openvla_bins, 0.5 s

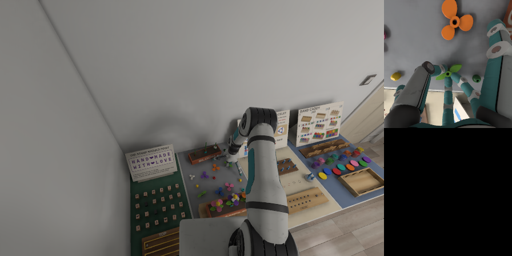R 260 252 1115, 0 69 73, 56 -60 57, 13, tips 0 -15 146, 102 -33 137, 8 12 146, -7 11 146, -104 -34 136. Base. Camera 1009, 0 -69 -73

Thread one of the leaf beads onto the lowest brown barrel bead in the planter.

94 75 84 127 88 86 0 128 128 128 128 128 128 128 128 128 128 128 128 131 129 130 128 128 128
